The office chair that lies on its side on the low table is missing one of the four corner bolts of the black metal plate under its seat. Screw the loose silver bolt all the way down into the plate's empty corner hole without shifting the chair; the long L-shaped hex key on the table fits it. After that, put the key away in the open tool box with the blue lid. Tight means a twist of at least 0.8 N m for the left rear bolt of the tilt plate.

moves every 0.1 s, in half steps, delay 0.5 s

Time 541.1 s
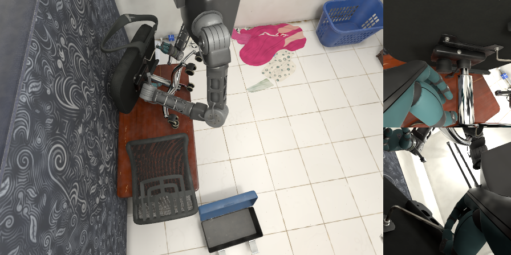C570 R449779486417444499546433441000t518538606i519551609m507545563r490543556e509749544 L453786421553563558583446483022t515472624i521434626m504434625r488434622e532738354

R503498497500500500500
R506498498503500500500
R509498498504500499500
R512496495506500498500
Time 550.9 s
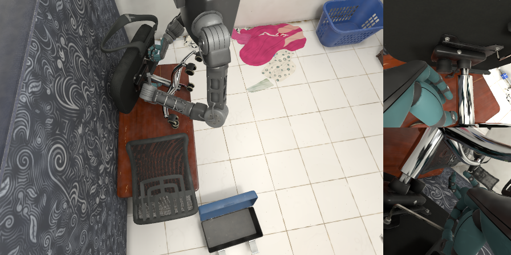C570 R440768459403511480523534409000t518538606i520551608m507545563r490543556e528730564 L453786421553563558583446483022t515472624i521434626m504434625r488434622e532738354

R498502501
hold
R497502503497500500500
R502502512485500504500e504500492
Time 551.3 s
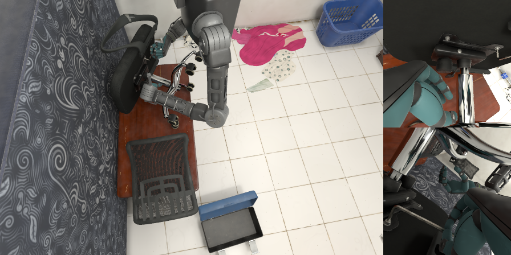C570 R443767463403500476523516404000t518538606i520551608m507545563r490543556e547720547 L453786421553563558582446483022t515472624i521434626m504434625r488434622e532738354

R506504523474498509500e502504490
R509506529466498513500e495510497
R506506529468498514500e485516504
R501504520479498510500
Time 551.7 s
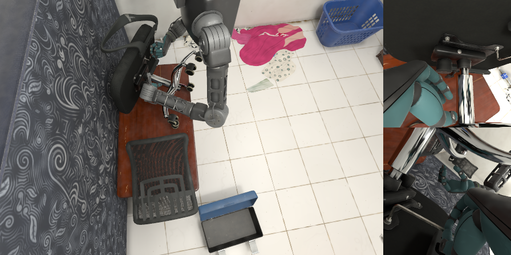C570 R443767464403499476523516404000t518538606i520551608m507545563r490543556e548720547 L453786421553563558582446483022t515472624i521434626m504434625r488434622e532738354

hold
hold
hold
R501504507487500503500e490512506
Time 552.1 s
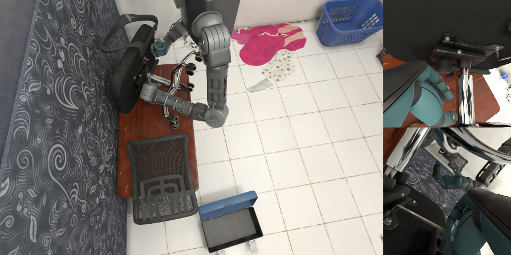C570 R444767467403491476524502403000t518538606i520551608m507545563r490543556e548721546 L453786421553563558582446483022t515472624i521434626m504434625r488434622e532738354

R503506519472498507500e476522515
R505510525466496510500e464530520
R504510523468496511500e463530518
R502508514e473522512
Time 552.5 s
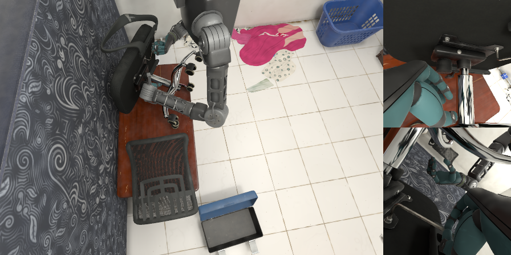C570 R445767470404485476525494403000t518538606i520551608m507545563r490543556e546722547 L453786421553563558583446483022t515472624i521434626m504434625r488434622e532738354

R500502506493500504500e488510505
hold
hold
R500500500
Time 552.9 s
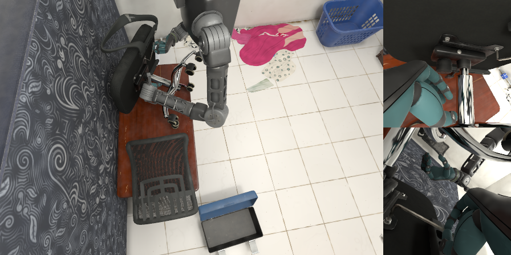C570 R446768473405478477527481406000t518538606i520551608m507545563r490543556e543725549 L453786421553563558583446483022t515472624i521434626m504434625r488434622e532738354

hold
R501504504493500504500e490508503
R505508512480498507500e472522507
R505514519472498510500e458532512
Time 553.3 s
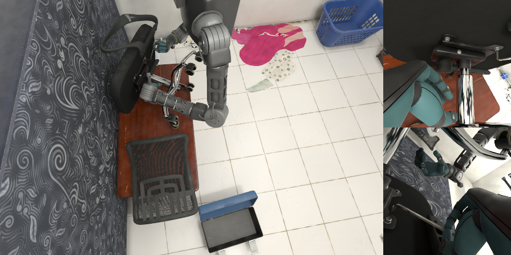C570 R446769475406473478529474408000t518538606i520551608m507545563r490543556e539728551 L453786421553563558583446483022t515472624i521434626m504434625r488434622e532738354

R505516522468498511500e449538511
R505516519474498509500e458530506
hold
R504506507t503516488i503483487
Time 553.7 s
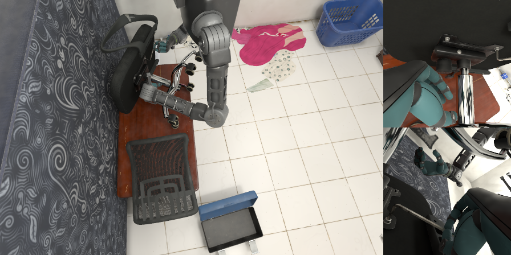C570 R447769476407471479529472409000t518538606i520551608m507545563r490543556e539728551 L453786421553563558583446483022t515472624i521434626m504434625r488434622e532738354

R502504506
hold
R504506507496500501500
R503512510490498503500
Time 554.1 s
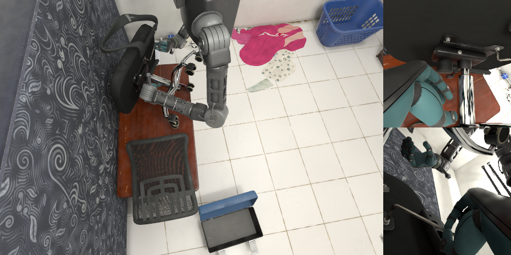C570 R447771479410460484534457416000t518539607i519552609m507545563r490543556e530735553 L453786421553563557583446483022t515472624i521434626m504434625r488434622e532738354

R505512512488498505500
hold
hold
hold
R505514512487500503500e475516495
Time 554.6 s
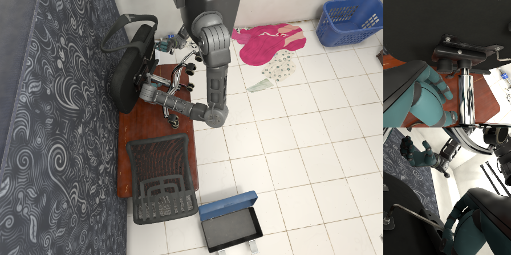C570 R447771479410460485534456417000t518539607i519552609m507545563r490543556e529736553 L453786421553563557583446483022t515472624i521434626m504434625r488434622e532738354

R506522516474498509500e453532490
R504520515478498508500e460526489
hold
hold
